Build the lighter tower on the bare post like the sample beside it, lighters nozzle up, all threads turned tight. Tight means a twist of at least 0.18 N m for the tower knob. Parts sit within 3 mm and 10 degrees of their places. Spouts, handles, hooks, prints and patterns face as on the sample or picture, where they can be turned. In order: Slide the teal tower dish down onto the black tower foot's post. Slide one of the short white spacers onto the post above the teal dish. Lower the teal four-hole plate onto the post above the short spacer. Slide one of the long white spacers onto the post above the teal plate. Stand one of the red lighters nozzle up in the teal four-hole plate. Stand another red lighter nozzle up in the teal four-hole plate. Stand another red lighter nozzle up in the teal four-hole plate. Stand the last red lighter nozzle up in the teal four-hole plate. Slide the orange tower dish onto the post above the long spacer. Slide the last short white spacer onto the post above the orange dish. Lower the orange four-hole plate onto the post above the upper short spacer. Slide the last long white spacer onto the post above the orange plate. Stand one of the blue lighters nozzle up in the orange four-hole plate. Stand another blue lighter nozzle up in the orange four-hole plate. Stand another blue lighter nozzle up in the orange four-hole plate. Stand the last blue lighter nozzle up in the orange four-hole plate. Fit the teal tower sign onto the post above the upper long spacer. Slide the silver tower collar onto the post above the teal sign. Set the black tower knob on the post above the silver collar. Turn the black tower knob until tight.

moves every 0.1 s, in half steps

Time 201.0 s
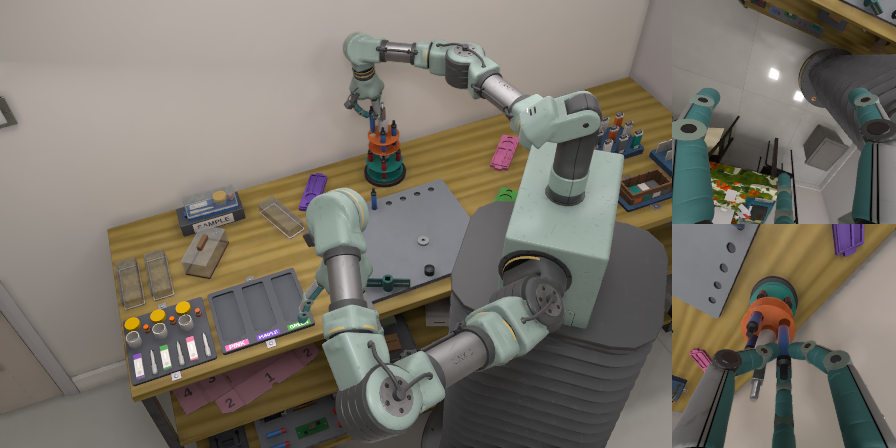C547 R505798635509599513455492589011t500486646i511507646m488507646e565738598 L490741422501600500536500593142t500582647i571459647m429459647e503708358

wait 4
R502498496
hold
hold
R502496496
hold
hold
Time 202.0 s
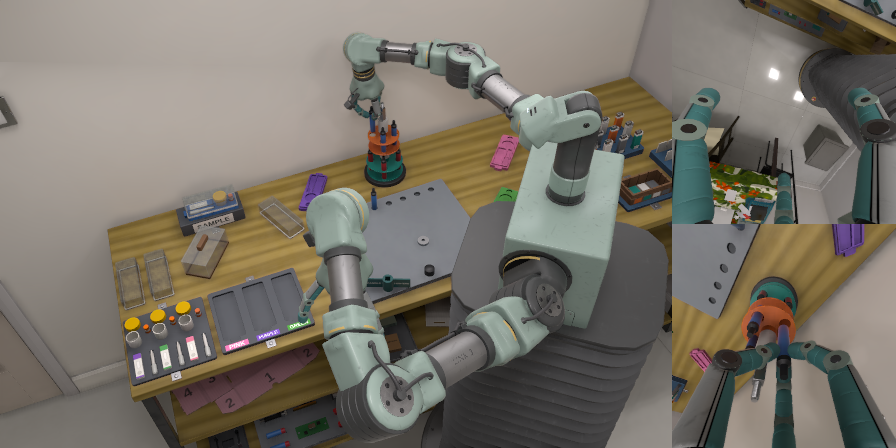C547 R505798634509599513455492589011t500486646i511507646m488507646e565738598 L490741422501600500536500593142t500582647i571459647m429459647e503708358

R502504498500500502500
R502512500500500504500
R502520500500500504500
R502522500500500504500
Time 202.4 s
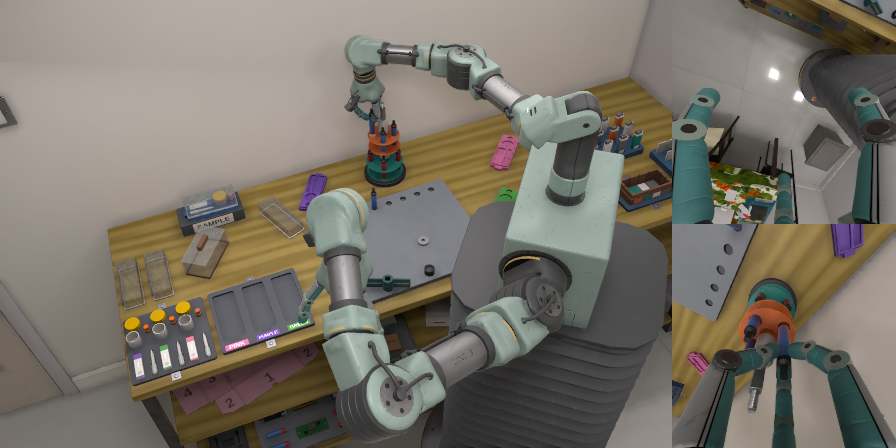C547 R505801635507599513456492589011t500486646i511507646m488507646e566740598 L490741422501600500536500593142t500582647i571459647m429459647e503708358

R502524498
R502528498
R502534496
R502536496
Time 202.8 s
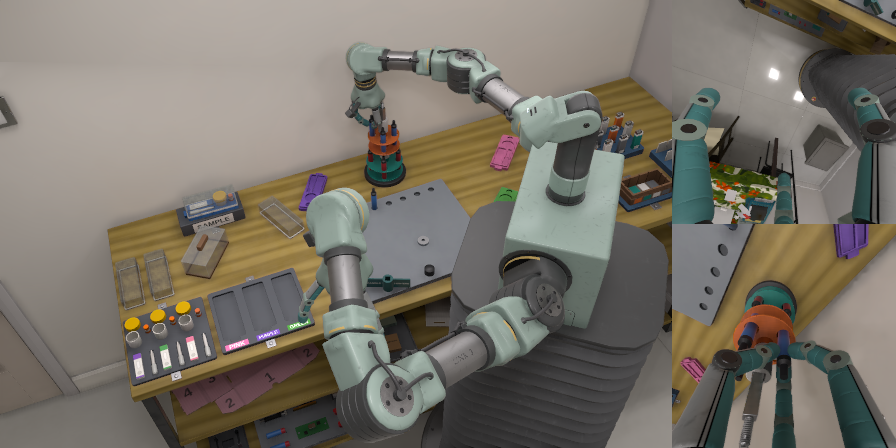C547 R505807635506599513456491589011t500486646i511507646m488507646e566743598 L490741422501600500536500593142t500582647i571459647m429459647e503708358

R504530496
R504522496
R502510498t500507497i491494495m507496497
hold
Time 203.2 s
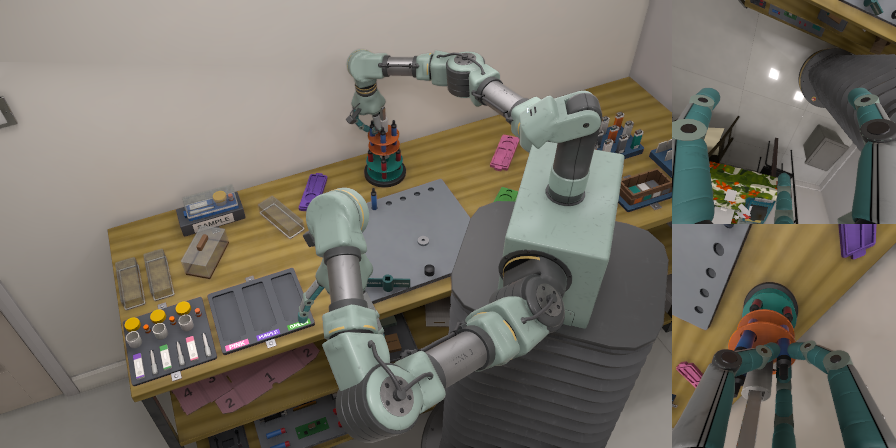C547 R505811634506599513456491589011t500486646i511507646m488507646e566745598 L490741422501600500536500593142t500582647i571459647m429459647e503708358

R502498498
hold
hold
Rt500491500i507504499m493504499
Rt500489499
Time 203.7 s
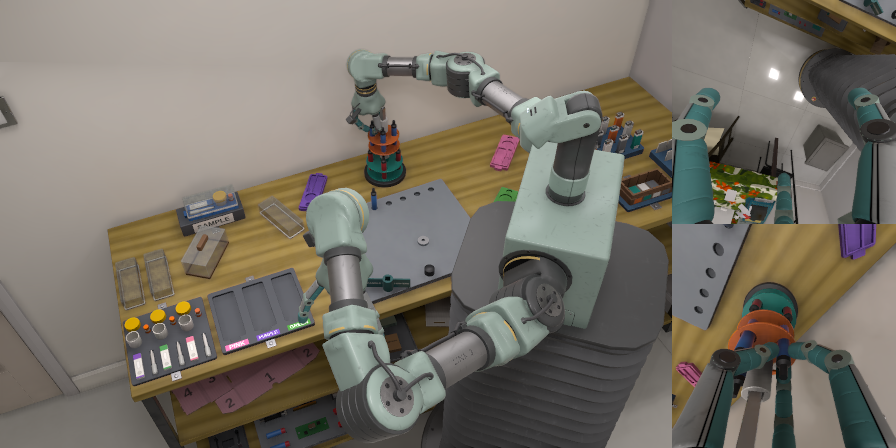C547 R505811634506599513456491589016t500483646i513508645m486508645e566745598 L490741422501600500536500593142t500582647i571459647m429459647e503708358

Rt500490498i507504499m493504499
Rt500496500i506503501m495503501
Rt500501501i502501501m499501501
Rt500503502m501500502
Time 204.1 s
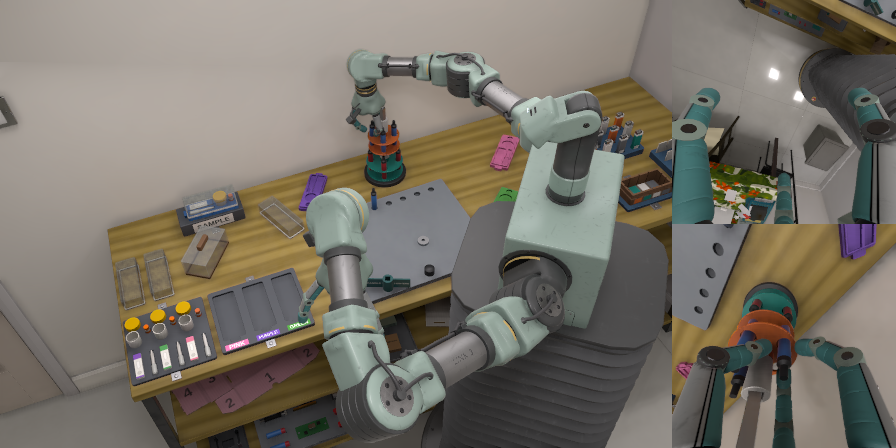C547 R505812634506599513456491589029t500477646i520511646m480511646e566745598 L490741422501600500536500593142t500582647i571459647m429459647e503708358

Ri499500501
hold
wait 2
R502474496
R502450496
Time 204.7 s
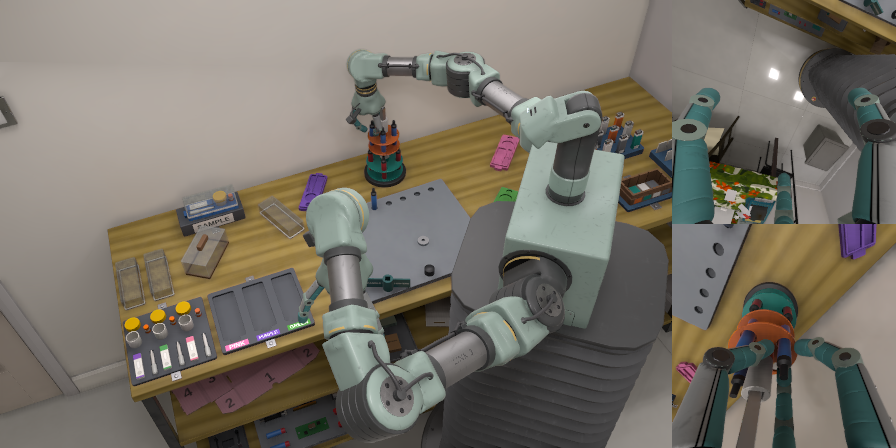C547 R505811634506599513456492589027t500479647i519511647m482511647e566745598 L490741422501600500536500593142t500582647i571459647m429459647e503708358

R497436488500504502500
R490440475498508504500e496468498
R474462450495514510500e492476499
R461480427495520514500e490486497
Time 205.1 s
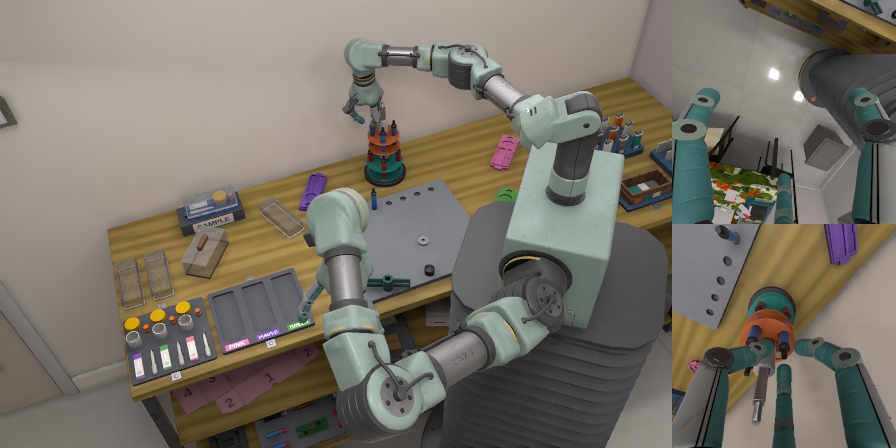C547 R503801631504599511460491591027t500479647i519511647m482511647e567739599 L491741422501600500536500593142t500582647i571459647m429459647e503708358

R451498408493526516500e490498493
R453506400491530517500e492502497
R467522401489532519500e506508502
R489538407487534519500
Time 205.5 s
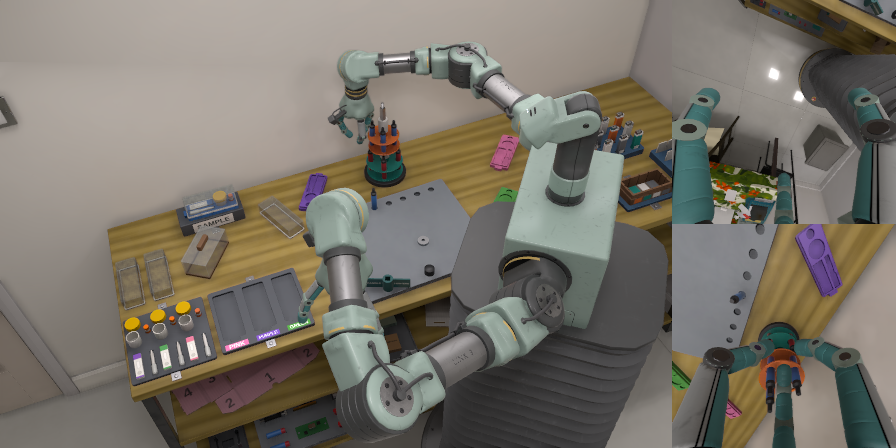C547 R494802613495600506477493597027t500479647i519511647m482511647e567739599 L490741422501600500536500593142t500582647i571459647m429459647e503708358

R514558419487534519500
R533572426487532519500
R547580437487530517500
R550578445487528515500
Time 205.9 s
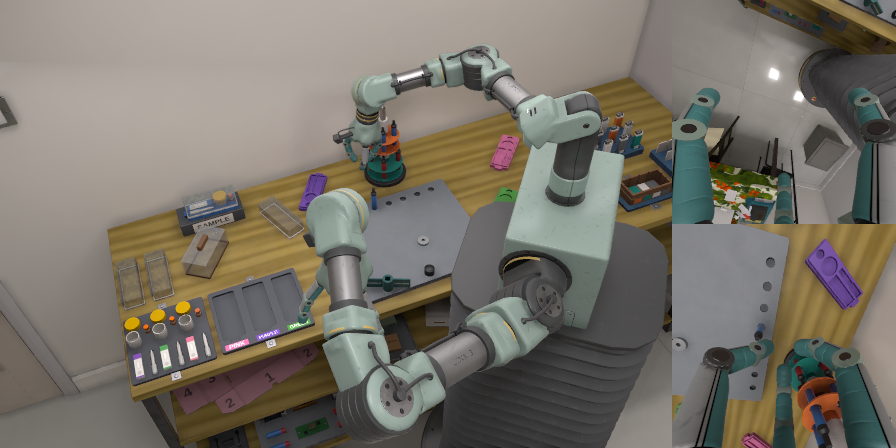C547 R498815599485599501498499600027t500479647i519511647m482511647e577745603 L491741422501600500536500593142t500582647i571459647m429459647e503708358

R541564459487522511500
R530546470491516509500
R517524483
R509508491
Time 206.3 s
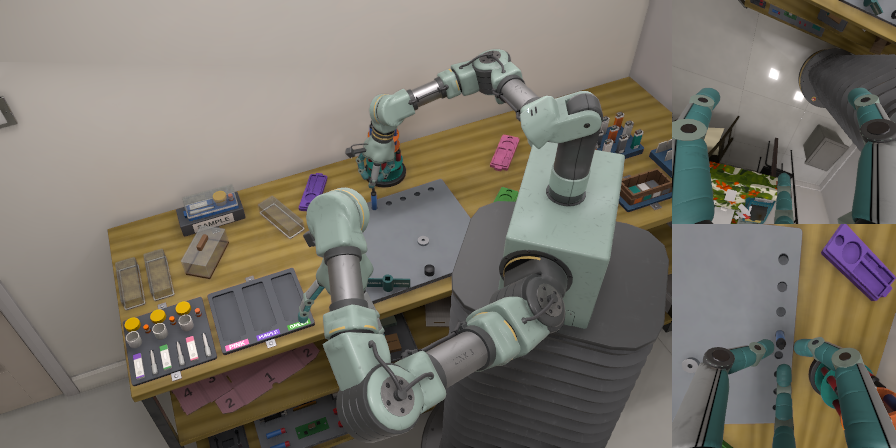C547 R504825593478598497510505599027t500479647i519511647m482511647e584750604 L491741422501600500536500593142t500582647i571459647m429459647e503708358

hold
hold
hold
R502520500
R502544500
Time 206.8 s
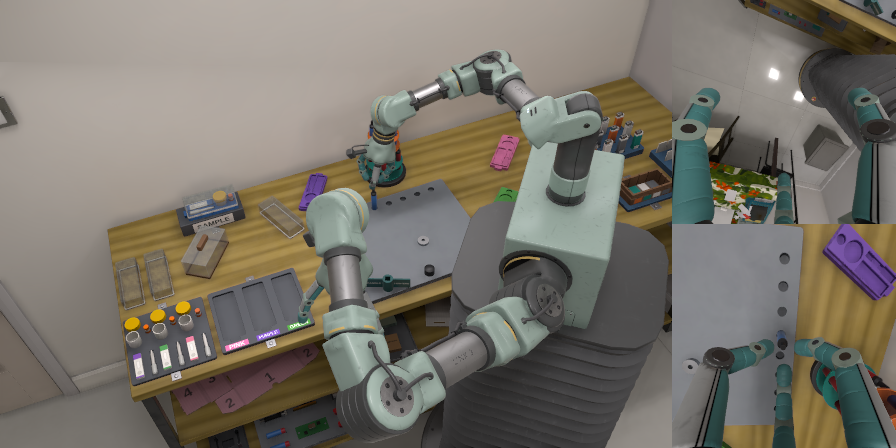C547 R504826593478598497510505599027t500479647i519511647m482511647e585750604 L490741422501600500536500593142t500582647i571459647m429459647e503708358

R504560500
R502558500500500500500
R502548500
R502536498
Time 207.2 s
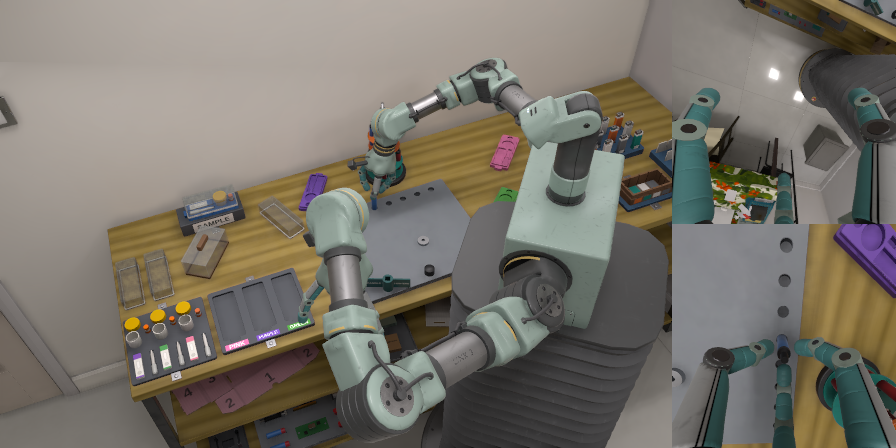C547 R504837593479598497510506599027t500479647i519511647m482511647e583755603 L490741422501600500536500593142t500582647i571459647m429459647e503708358

hold
R502504498
R502498500
hold
hold
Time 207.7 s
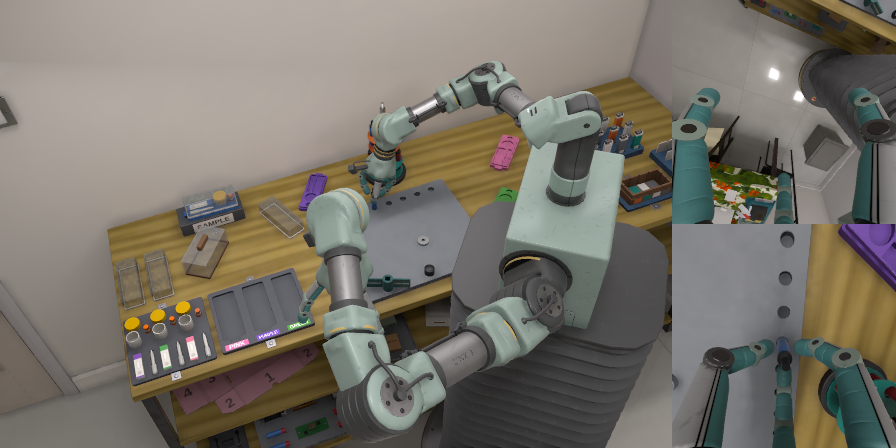C547 R504839593479598497510505599027t500479647i519511647m482511647e583757603 L491741422501600500536500593142t500582647i571459647m429459647e503708358

Rt500504500i497498500m504498500
Rt500505500i496497500m505497500
Rt500505500i496497500
Rt500504500i496497500m504498500
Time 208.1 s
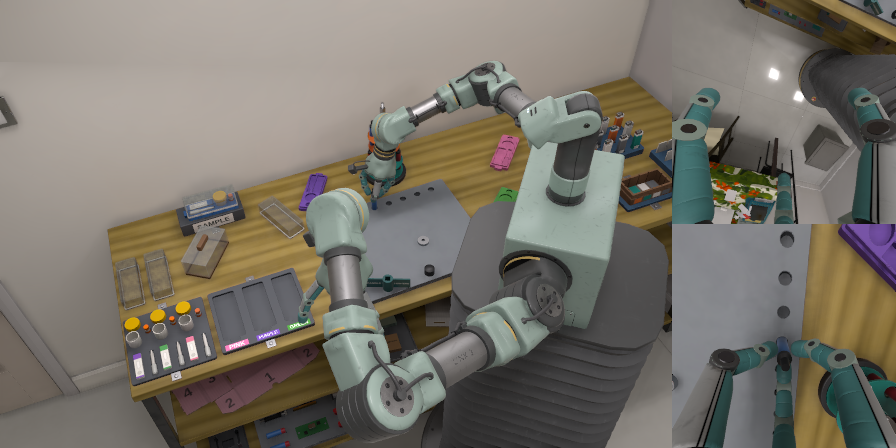C547 R504839593479598497510505599017t500484647i515508647m486508647e583757603 L490741422501600500536500593142t500582647i571459647m429459647e503708358

Rt500506497i492496496m508495496
Rt500501500i498499500m502499500
Rt500503499i497498498m504498498
Rt500506497i492496496m508495495
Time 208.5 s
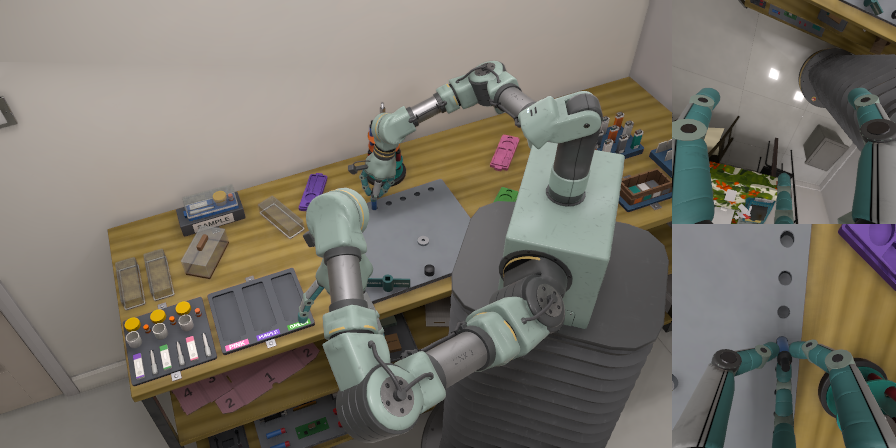C547 R504839593479598497510505599013t500486646i513507646m488507647e583757603 L490741422501600500536500593142t500582647i571459647m429459647e503708358

Rt500510495i487493493m513492492
Rt500509496i489494494m511494494
Ri489493494m512494494
hold
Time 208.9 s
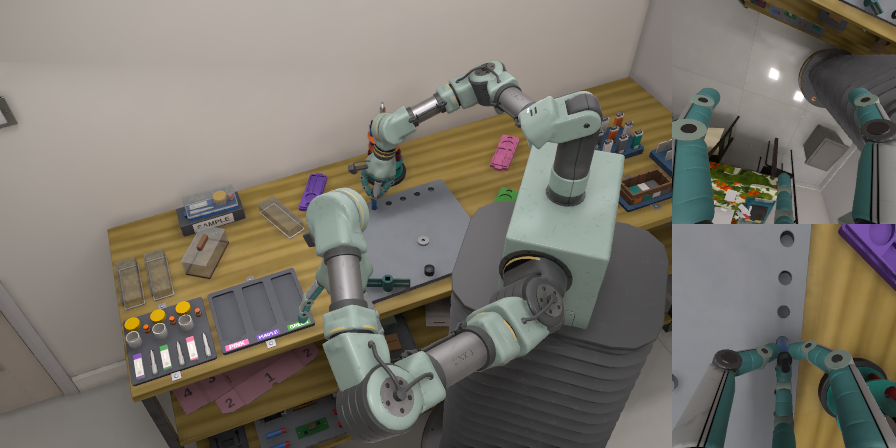C547 R504839593479598497510505599011t500487646i512507646m488507646e583757603 L490741422501600500536500593142t500582647i571459647m429459647e503708358

R502494498
R502482498
R502466498t500507497i491494495m510494495
R502444500m509495495
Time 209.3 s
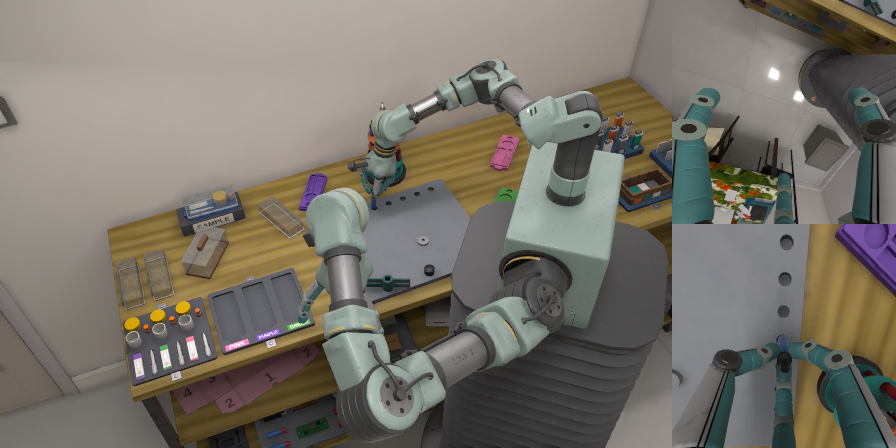C547 R504836593479598497510505599011t500487646i512507646m488507646e583756603 L490741422501600500536500593142t500582647i571459647m429459647e503708358

R504428504i492495496
R514412523498508498500t500506497
R525402542498516498500i493496496m508496496
R536396561498522498500
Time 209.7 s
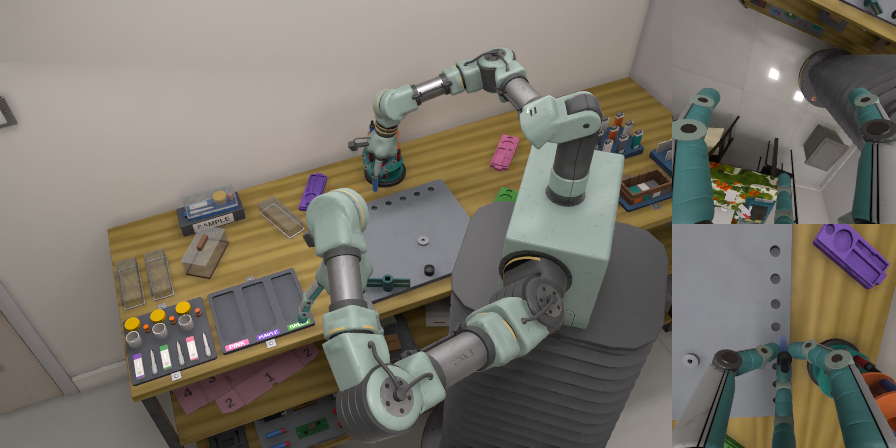C547 R507820598479598497516506599011t500486646i512507646m488507646e587749605 L490741422501600500536500593142t500582647i571459647m429459647e503708358

R541394567498522498500
R543394571498522496500
R541394571498524496500
R541394571500524496500
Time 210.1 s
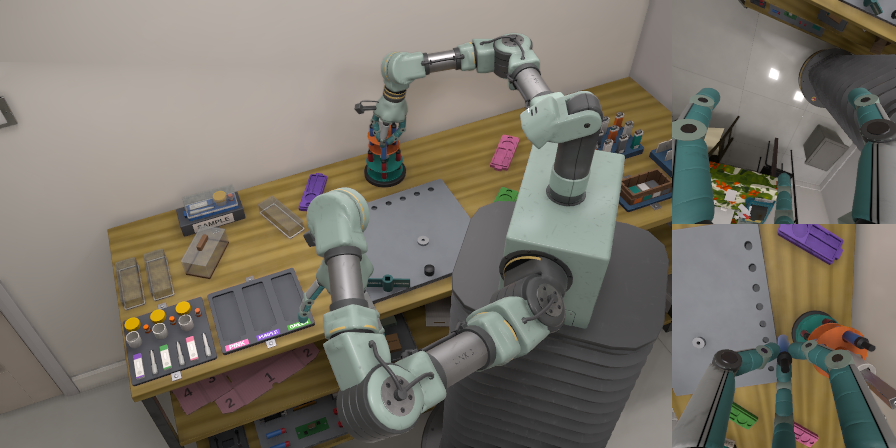C547 R514801611481598499530507595011t500487646i512507646m489507646e595740607 L491741422501600500536500593142t500582647i571459647m429459647e503708358

R541394571500524496500
R541394571500524496500
R541394571500524498500
R541394571500524498500
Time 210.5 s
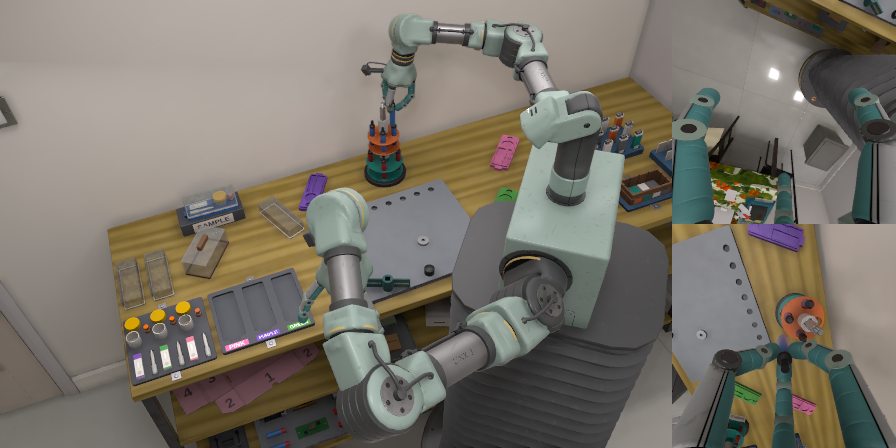C547 R521782625482598502544506589011t500487646i512507646m489507646e600734607 L490741422501600500536500593142t500582647i571459647m429459647e503708358

R537402571500526498500
R521436572500532496500
R501484570500538496500
R476544552500536496500
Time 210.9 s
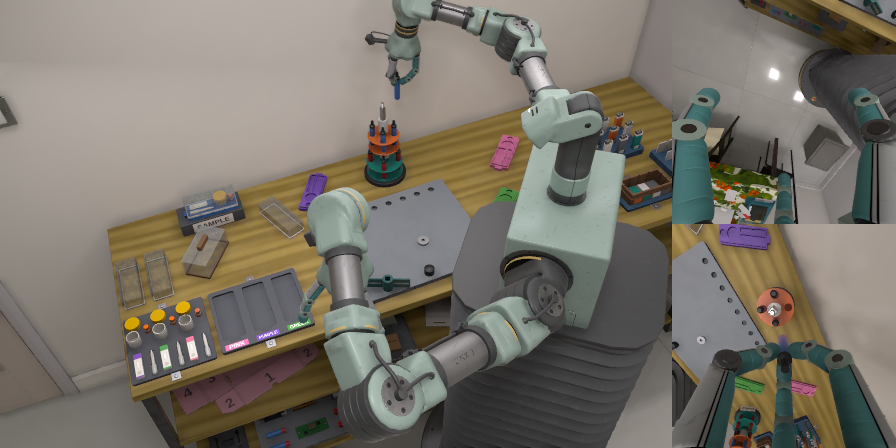C547 R524773639485599505562506578011t500487646i512507646m489507646e597729607 L491741422501600500536500593142t500582647i571459647m429459647e503708358

R460586531502532498500e446520494
R451606514502526498500t500507497i493494496m509495495
R455602509504522500500
R470584504502514500500
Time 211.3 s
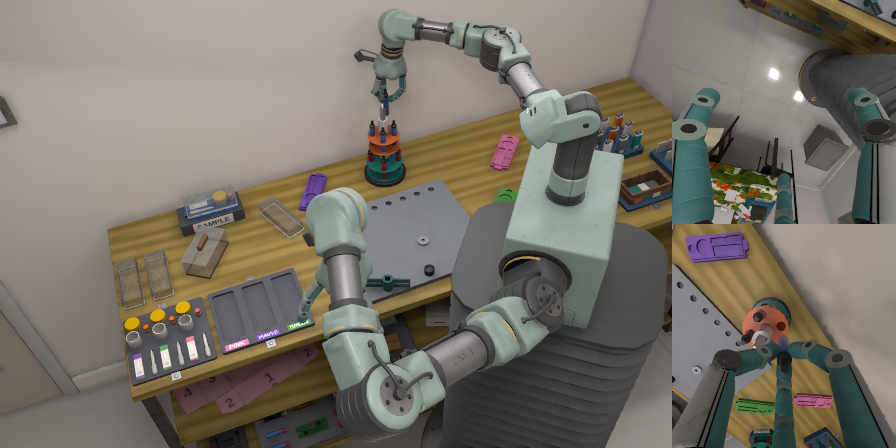C547 R516792642487599508574504567011t500486646i513506646m489507646e587733606 L490741423501600500536500593142t500582647i571459647m429459647e503708358

R486562499
R498532498
hold
R502498498i493496497m508495496
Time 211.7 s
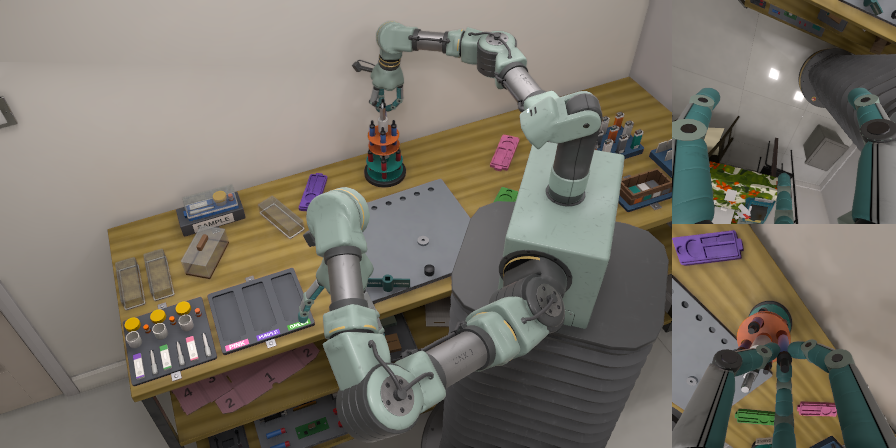C547 R514798642487599508575504566011t500486646i513506646m489507646e585737605 L491741422501600500536500593142t500582647i571459647m429459647e503708358

hold
hold
R500504496
R498512496t500506497m507496496
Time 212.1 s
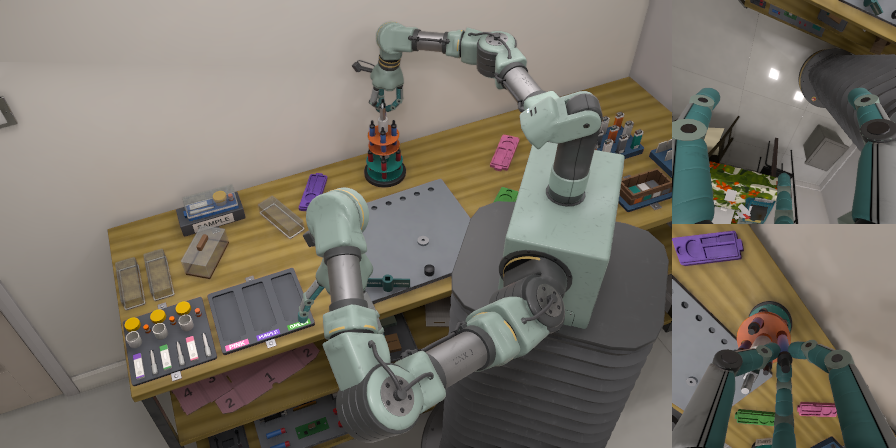C547 R514799642487599508575504566011t500487646i513507646m489507646e585737605 L490741422501600500536500593142t500582647i571459647m429459647e503708358

R498520496t500505497i494496497
R498520496500500502500
R502524496
R502528496t500507497i492495496m508495496
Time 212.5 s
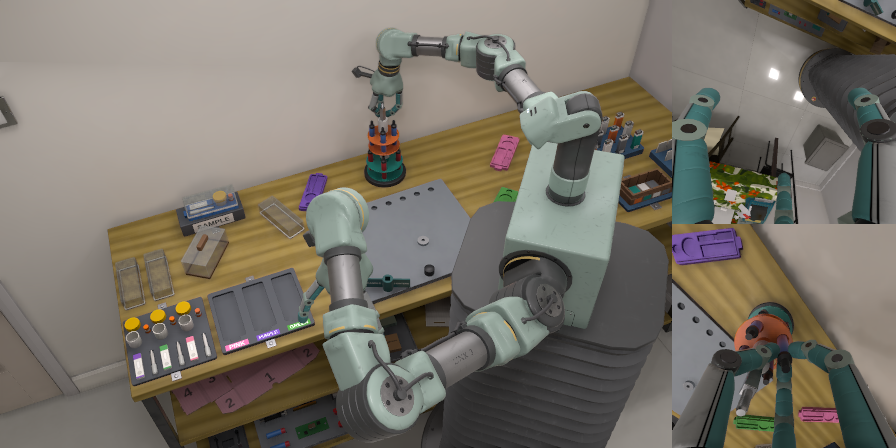C547 R514804642487599508575505566011t500486646i513507646m489507646e585739605 L490741422501600500536500593142t500582647i571459647m429459647e503708358

R504532498t500508496i490494494m510494494
R502536498t500509496
R502530498
R502524496i490494495m511494494
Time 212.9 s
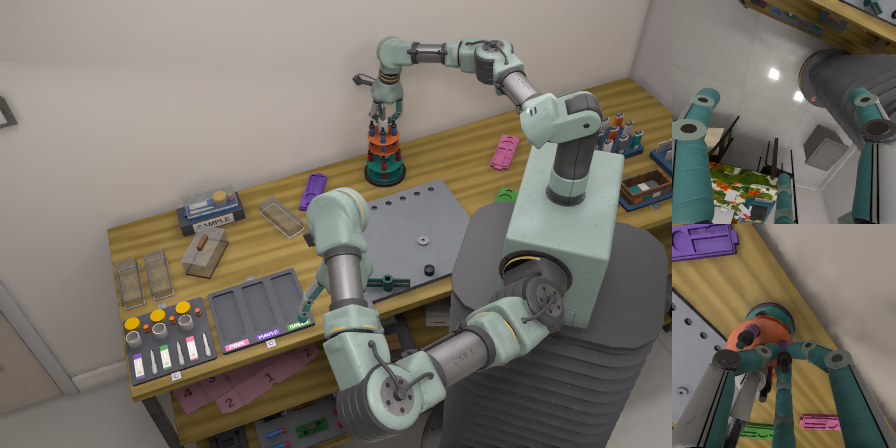C547 R514810642487599508575505566011t500487646i512506646m489507646e584742605 L490741422501600500536500593142t500582647i571459647m429459647e503708358

hold
hold
R504498496
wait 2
Rt500506497i493495496m508495496
Rt500502499i498498499m503498499
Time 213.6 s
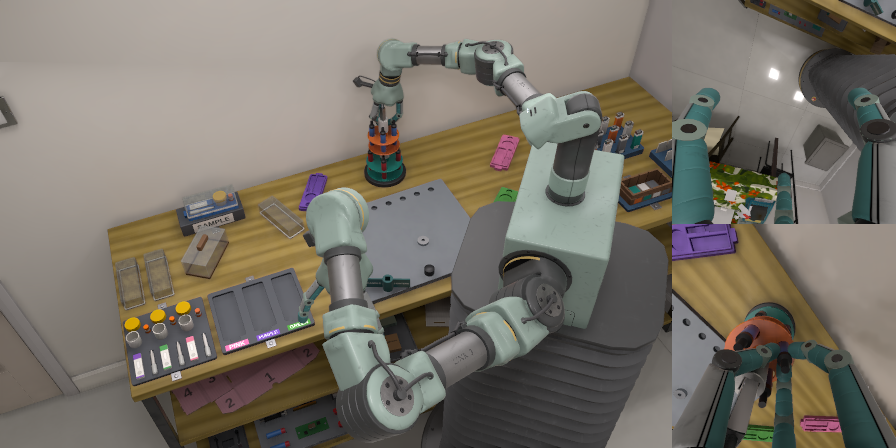C547 R514811642487599508575505566011t500486646i513507646m488507646e584743605 L490741422501600500536500593142t500582647i571459647m429459647e503708358

R502498498t500499500i501500500m499500500
Rt500498500i502501500m498501500
Rt500497500i503502500m497502500
R502498496t500496500i503502500m496502500
Rt500493500i504503500m494503500
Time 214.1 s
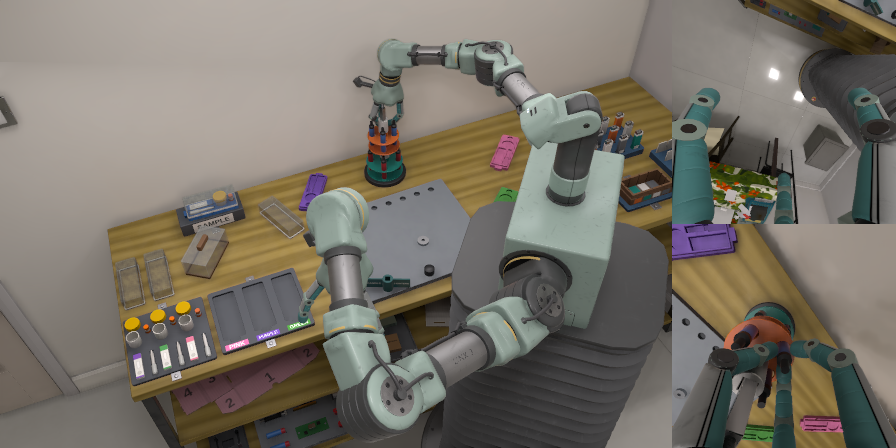C547 R514812642487599508575505566018t500483646i516508646m485508646e584743605 L491741422501600500536500593142t500582647i571459647m429459647e503708358

Rt500492500i504503500m495503500
Rt500493501
Rt500498501i502501501
Rt500501501
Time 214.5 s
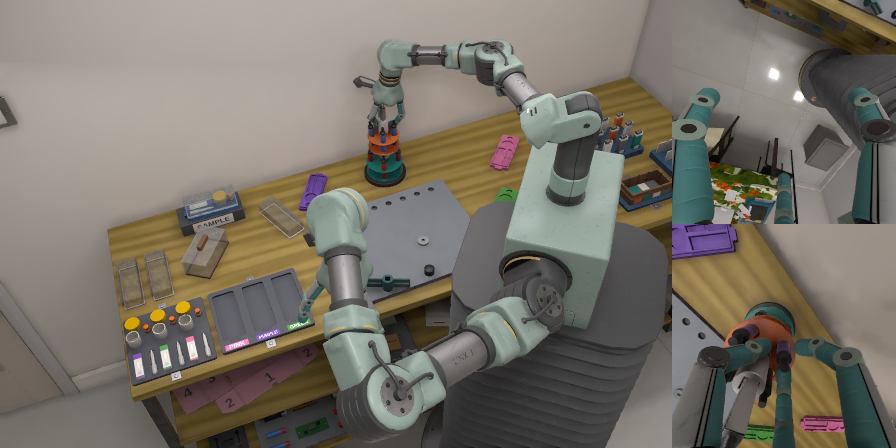C547 R514812642487599508575505566030t500475647i519511646m481511646e584743605 L491741422501600500536500593142t500582647i571459647m429459647e503708358

Rt500502500
R502492498
R502472498
R502450498
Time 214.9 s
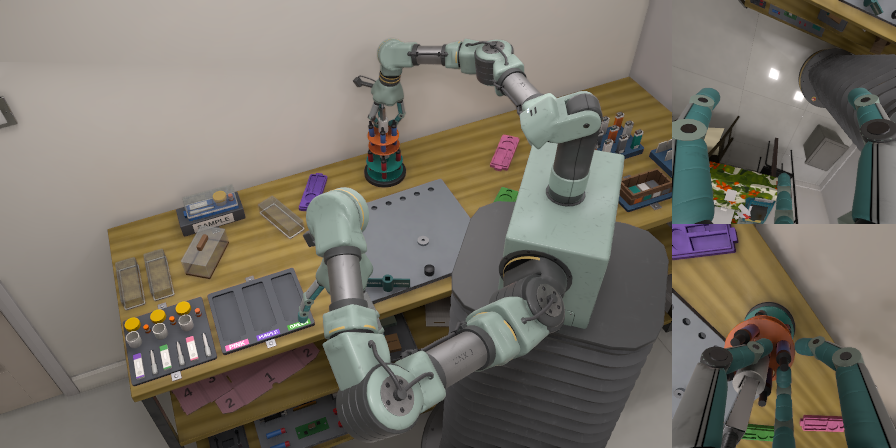C547 R514810642487599508575505566029t500477647i520511647m481511646e585743605 L490741422501600500536500593142t500582647i571459647m429459647e503708358

R502438498
R502442496
R502462496
hold
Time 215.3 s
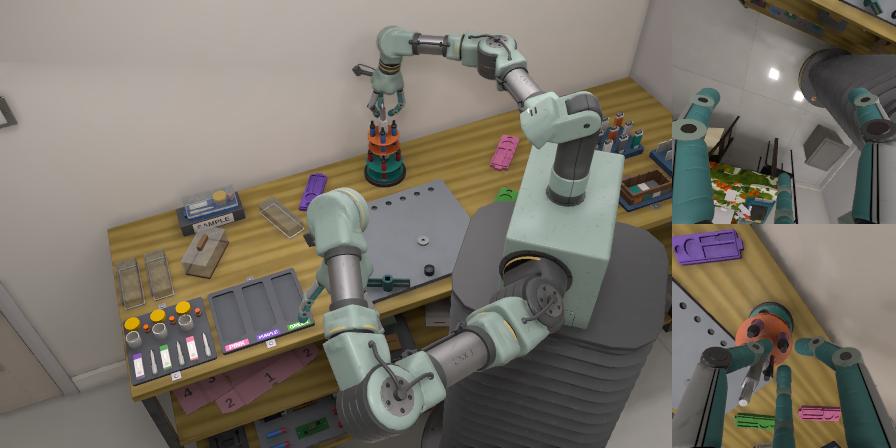C547 R514801642486599508575505566029t500477647i520511647m481511646e585739605 L491741422501600500536500593142t500582647i571459647m429459647e503708358

R502494498
hold
hold
R488472499502492498500t500496500i504502500m496502500
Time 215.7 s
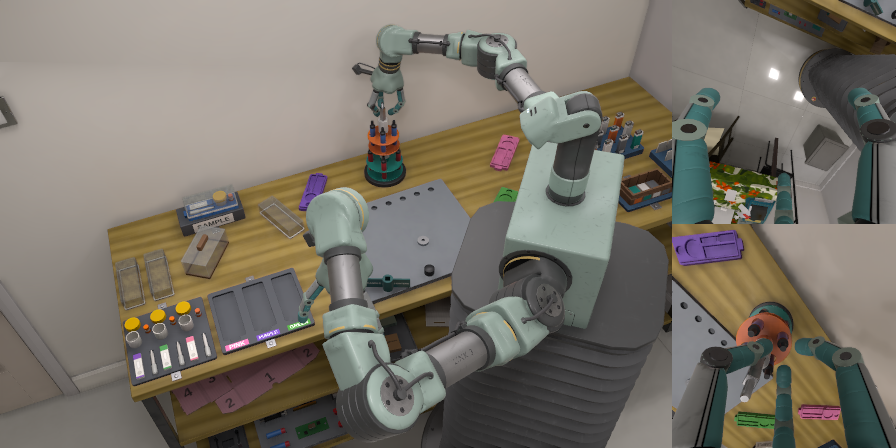C547 R514801642487599508575505566030t500477647i520511647m480511646e585738605 L490741422501600500536500593142t500582647i571459647m429459647e503708358

R472448498502484498500
R454422493502472496500i503502500
R449416484502464494500
R450422470505458492500
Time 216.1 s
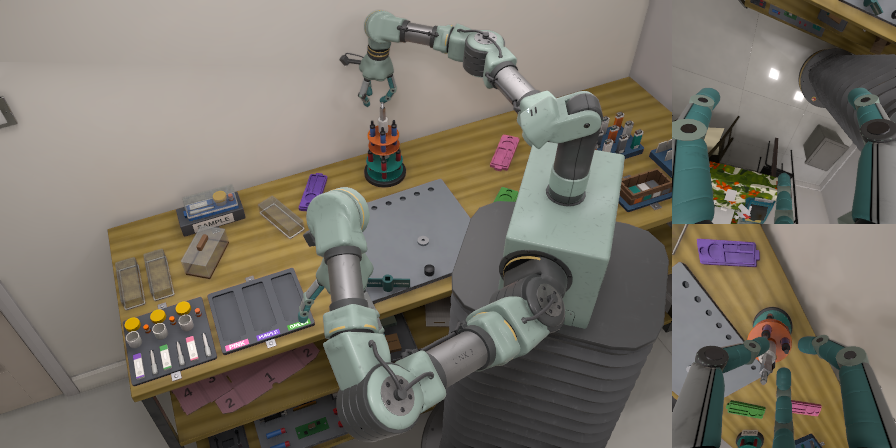C547 R506788641488599507562502579037t500473647i523513647m477513646e577734603 L490741422501600500536500593142t500582647i571459647m429459647e503708358

R459438455504456494500
R473466436504456494500
R484488421502458494500
R495514405502458494500
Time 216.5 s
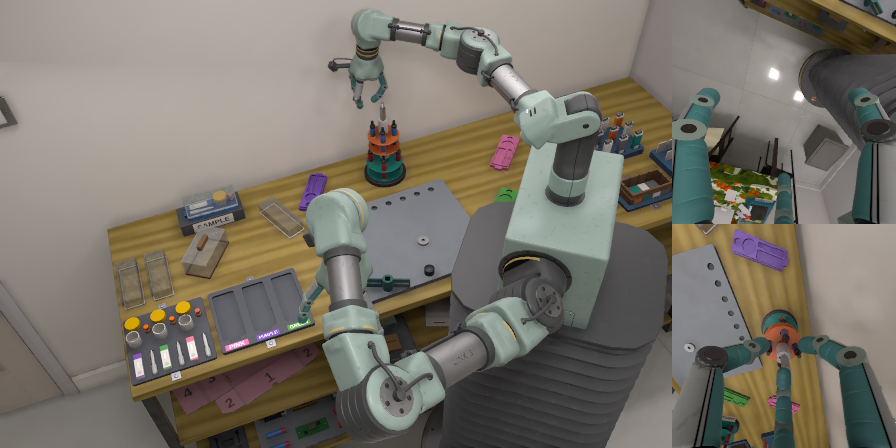C547 R500782629490599507538498593038t500473647i523513647m477513646e573731601 L490741422501600500536500593142t500582647i571459647m429459647e503708358

R504532394500458494500e522506508
R508546386500460494500e522510508
R511548382500460494500e514514505
R509548382500460494500e504524502
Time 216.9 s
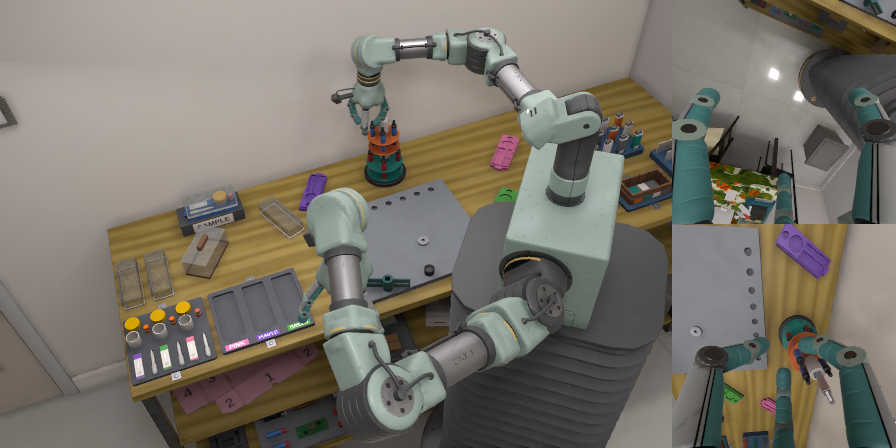C547 R502790608492600506512495599038t500473647i523513647m477513646e577732603 L491741422501600500536500593142t500582647i571459647m429459647e503708358

R511550382500460494500
R510550384500460496500
R510550384500460496500
R511550382498460496500
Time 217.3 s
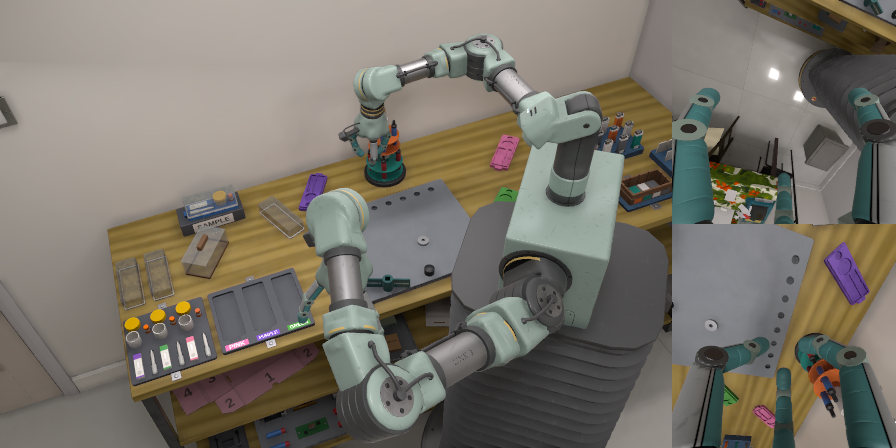C547 R503800587494600505487494599038t500473647i523513647m477513646e576737603 L490741422501600500536500593142t500582647i571459647m429459647e503708358

R511550382498462494500
R510550384498462496500
R510550384500460496500
R510550384500460496500
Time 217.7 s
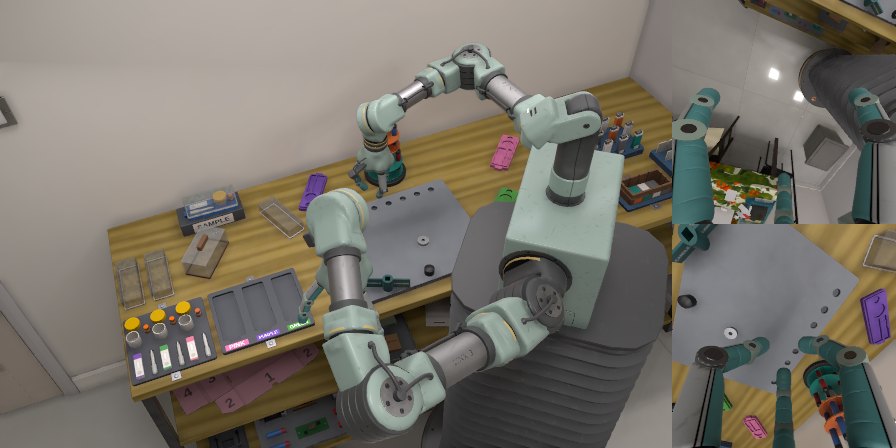C547 R505810566496600503463495593038t500473647i523513647m477513646e570741600 L490741422501600500536500593142t500582647i571459647m429459647e503708358

R510550384498460496500
R510550384498460496500
R510550386498460496500
R510550384498460496500
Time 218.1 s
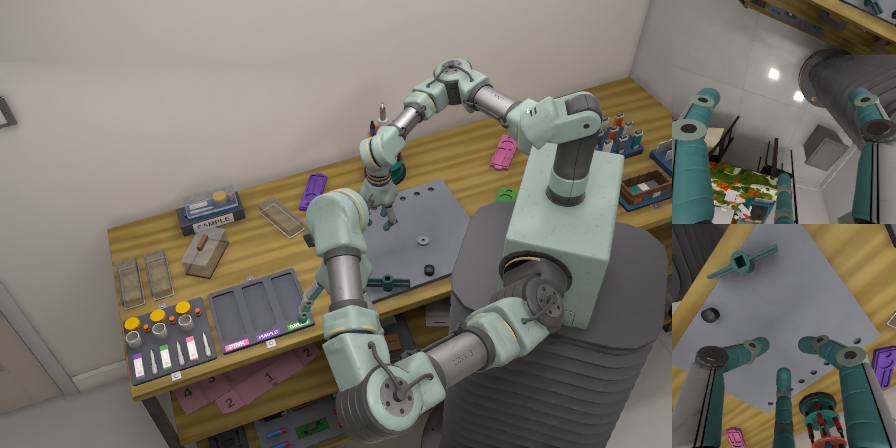C547 R507820545498600502440497580038t500473647i523513647m477513646e559747594 L490741422501600500536500593142t500582647i571459647m429459647e503708358

R512550385498460496500
R510548386498462498500
R512546393498464498500
R510536413498470498500e454544449
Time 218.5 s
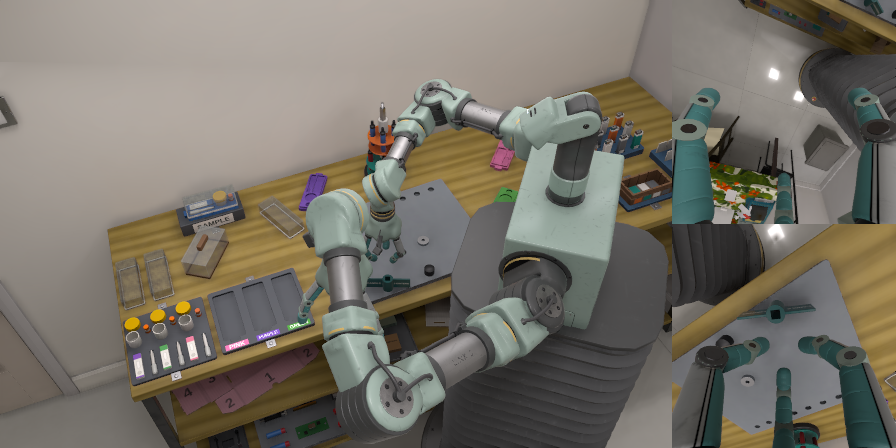C547 R509829525500600501423499564038t500473647i523513647m477513646e547754584 L490742422501600500536500593142t500582647i571459647m429459647e503708358

R509526436498478500500
R504514466498488500500
hold
hold
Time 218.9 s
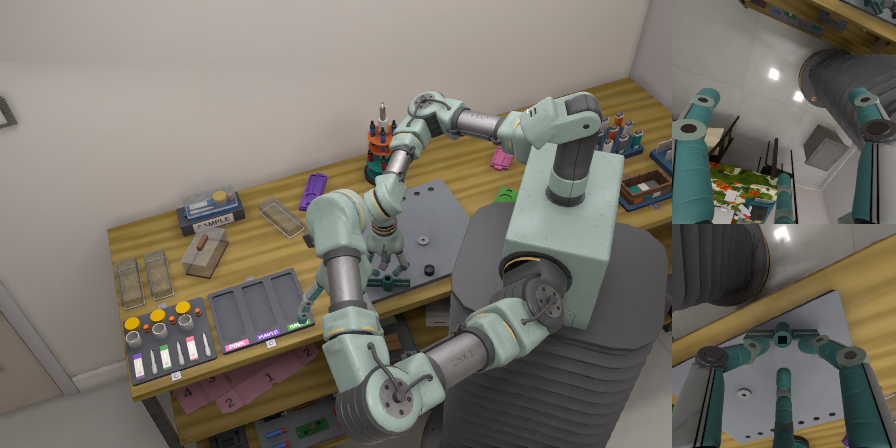C547 R509832518500600500418500558038t500473647i523513647m477513646e543759578 L490742422501600500536500593142t500582647i571459647m429459647e503708358

hold
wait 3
R502496502
R502498504
hold
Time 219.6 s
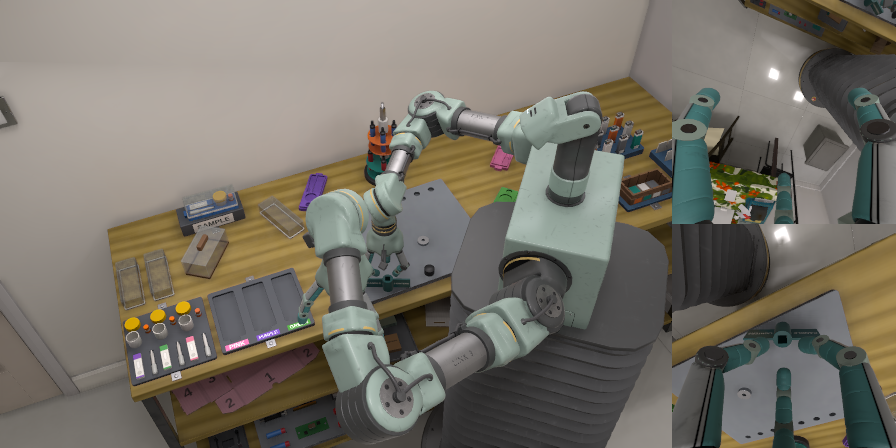C547 R509831518500600500418500558038t500473647i523513647m477513646e543759579 L490742422501600500536500593142t500582647i571459647m429459647e503708358

R504498502
hold
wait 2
R504520502
R504542502
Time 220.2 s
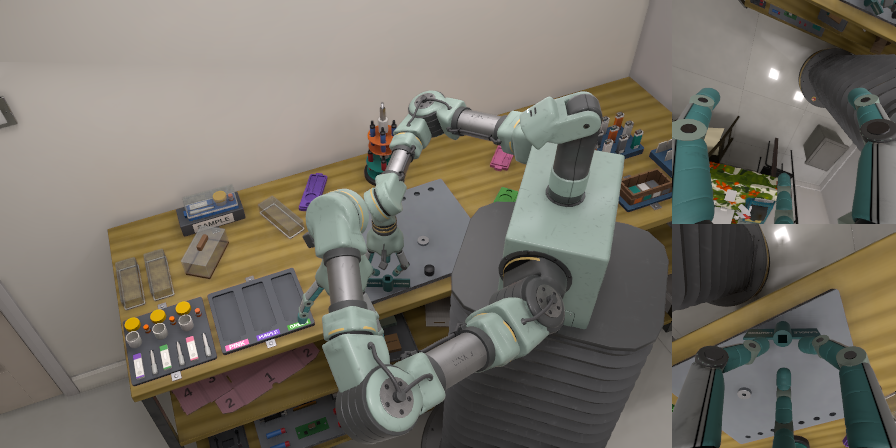C547 R509832519500600500418500558038t500473647i523513647m477513646e543759579 L490742422501600500536500593142t500582647i571459647m429459647e503708358

R506558500500498500500
R504554500
R504544500
R502532502
